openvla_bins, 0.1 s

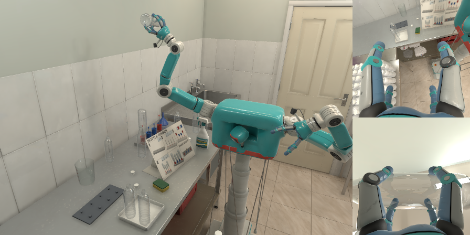R -142 -564 1439, -69 -72 -1, 27 -25 -93, 94, tips 0 -55 123, 54 0 124, 0 52 123, -51 0 123. L 468 101 1087, -70 50 50, 4 -68 74, 126, tips 0 73 123, 73 0 123, 0 -73 123, -73 0 123. Base. Camera 1041, 1 -92 -39

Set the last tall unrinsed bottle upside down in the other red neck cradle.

129 126 132 127 127 129 161 128 128 128 128 128 128 128 128 128 128 128 128 128 128 128 128 128 128 255 128 128 128 128 128 128 128 128 128 128 128 128 128 128 128
